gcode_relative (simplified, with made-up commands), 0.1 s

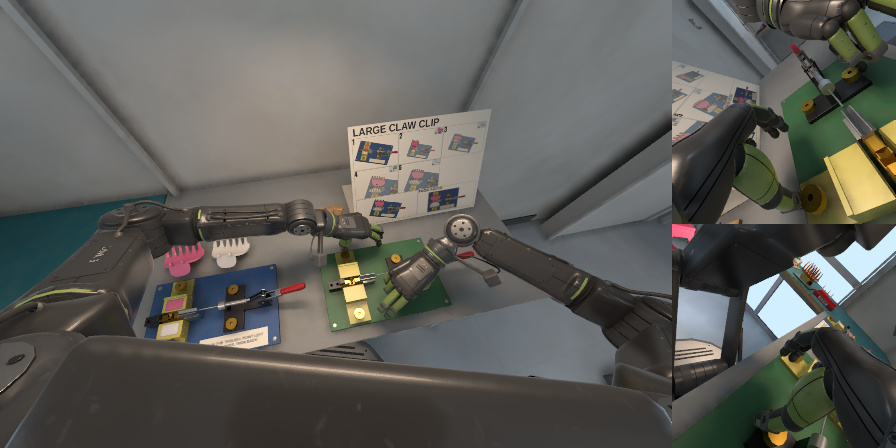R 255 -133 47, -19 21 -96, -63 73 28, 77, tips 20 0 124, 23 92 125, 7 92 125, -10 41 66, -21 39 59. L 403 -42 47, 8 -26 -96, -27 92 -27, 78, tips 9 1 124, 24 -92 126, 6 -92 125, -10 -40 66, -21 -40 59. Base. Head 5 56. Camera 94 5 610, 55 5 -83, 9 -100 0

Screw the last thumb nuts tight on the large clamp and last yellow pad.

T1 G91 G1 X1.8 Y4.6 Z-0.3 A0.0 B0.0 C0.0 S71.8
T1 M100 (thumb) -1.0 1.6 0.0
T2 G91 G1 X-3.9 Y-2.6 Z-0.4 A0.0 B0.0 C0.0 S71.6
T2 M100 (thumb) 1.0 -0.6 0.1
